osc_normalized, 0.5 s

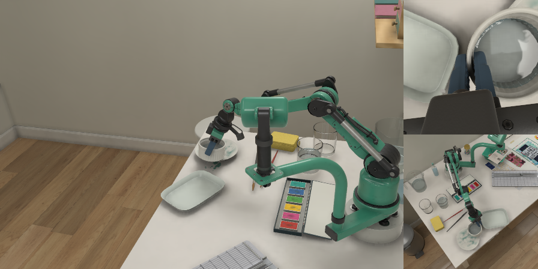R 452 246 83, 27 34 -90, 76 -65 -2, 7. Camera -607 746 819, 79 -36 -50, -45 -89 -8

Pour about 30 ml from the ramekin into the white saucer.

[0.173, -0.043, 0.015, 0.290, -0.010, 0.003, 1.00]
